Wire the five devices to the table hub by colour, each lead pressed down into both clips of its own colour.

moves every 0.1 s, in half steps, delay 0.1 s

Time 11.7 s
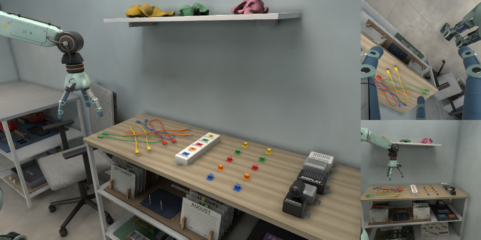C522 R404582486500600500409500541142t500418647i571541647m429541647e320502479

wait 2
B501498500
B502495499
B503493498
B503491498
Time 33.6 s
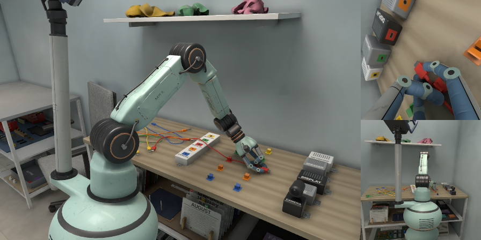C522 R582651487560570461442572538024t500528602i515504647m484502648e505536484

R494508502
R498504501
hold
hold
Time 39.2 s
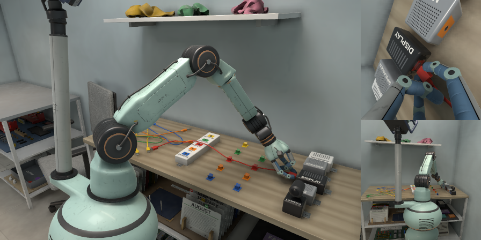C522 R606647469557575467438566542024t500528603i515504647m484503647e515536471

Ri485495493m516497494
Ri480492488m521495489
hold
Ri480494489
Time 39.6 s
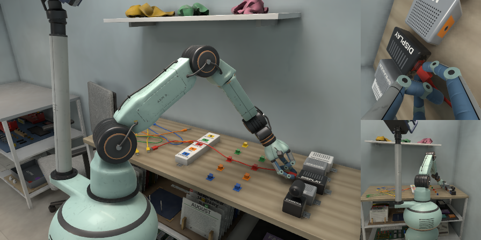C522 R605647469557575467438566542024t500528603i515502646m484503647e515536471

Ri480497490m520495489
Ri480499490
Rm520494489
hold
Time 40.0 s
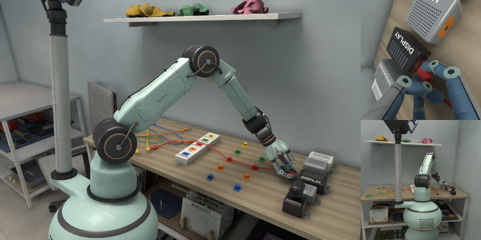C522 R606647469557575467438566542024t500528603i515501645m484502647e515537471

hold
hold
hold
hold
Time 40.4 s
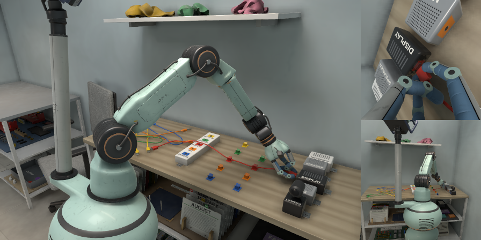C522 R606647469557575467438566542024t500528603i514503645m483500646e515537471

hold
R502500499
hold
hold
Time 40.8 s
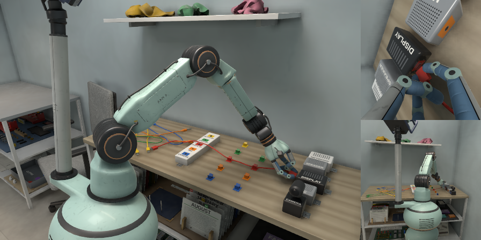C522 R606647469557575466438566542024t500528603i514505645m483499646e515537471

R503500497505500496500
R504502494508500493500
R506504492510500492500
R507504491508500493500
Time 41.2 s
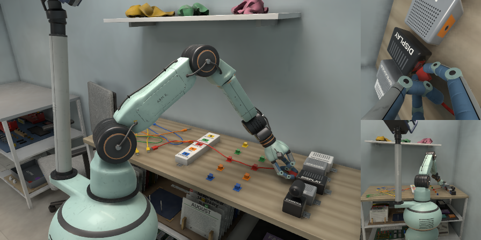C522 R606647469560574469440566545024t500528603i513505645m483499645e515536470

R508504493498502501500
R509504497485502512500
R510504499480500516500
R509504497482500515500
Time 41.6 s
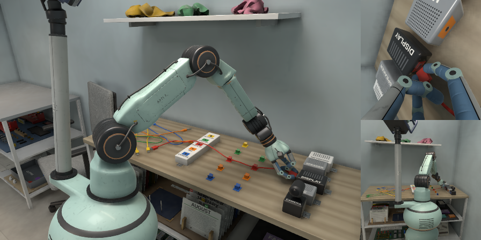C522 R606647469557575466438566542024t500528603i514506645m483499645e516537470

R509504495492500507500
R508504493503500497500
R507504489508502493500
R507504489510502492500
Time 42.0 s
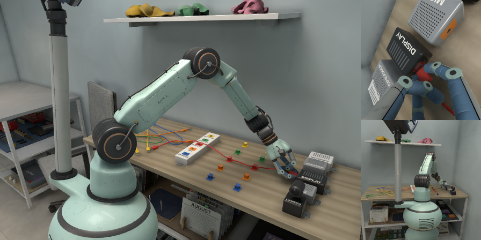C522 R606647469555575464436566540024t500528603i514506645m484499645e516538471

R507504491t500500499
R508504493
hold
hold
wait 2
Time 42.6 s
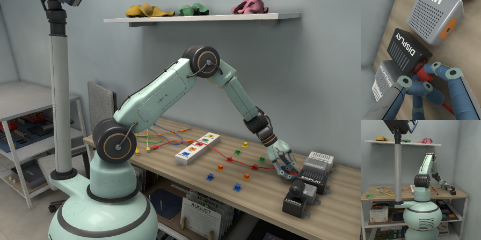C522 R606647468557575466438566542024t500528602i514506645m483500645e516537470

hold
hold
Ri484493493m519499493
Ri479490487m524496487
hold
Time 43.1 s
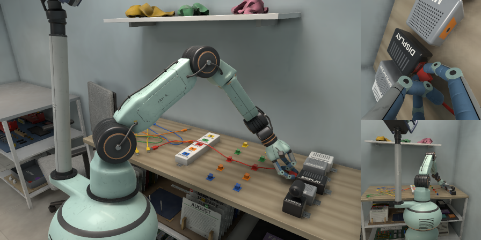C522 R606647468557575466438566542024t500528602i514506645m483501646e516537470

R508504493m523495487
Ri478493488
Ri478494488
hold
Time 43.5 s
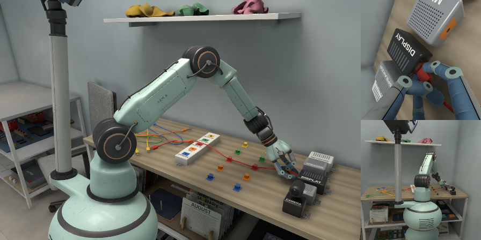C522 R606647468557575466438566542024t500528602i515503644m484500645e516537470

hold
hold
Ri488498498m514501498
Ri479492488m523495488
Ri478492487
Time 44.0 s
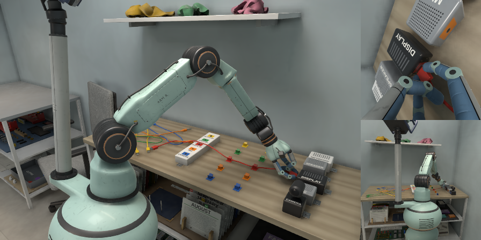C522 R606647468557575466438566542024t500528602i515504646m484502646e516537470

hold
Ri478494488
hold
hold
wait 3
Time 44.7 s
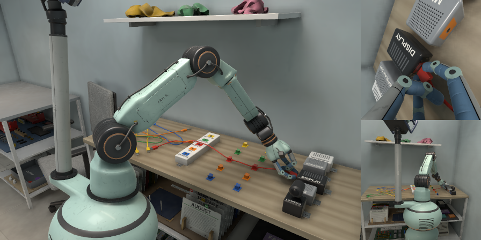C522 R606647468557575466438566542024t500528602i515503645m484501645e516537470

R508504493506500494500
R507504491511500490500
R507504491513500489500
R508504493510500492500
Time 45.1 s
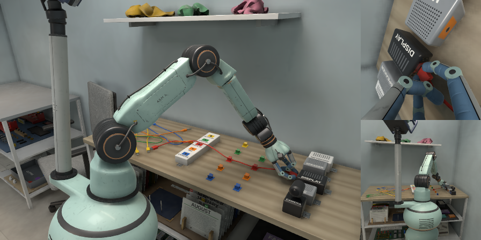C522 R606647468560574470441566546023t500528602i515502644m484501645e516536469

R511504494497500503500
R511504496481500513500
R512504498474500518500
R512504498476502517500
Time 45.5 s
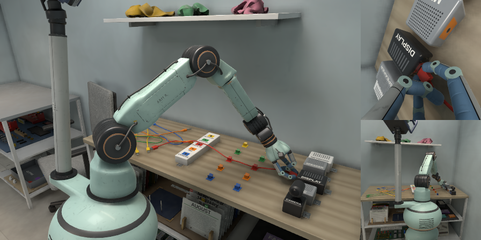C522 R607647468557575466438566542024t500528602i515503644m484501645e516537470

hold
R510504492500500500500
R509504490507500495500
R509504490508500493500
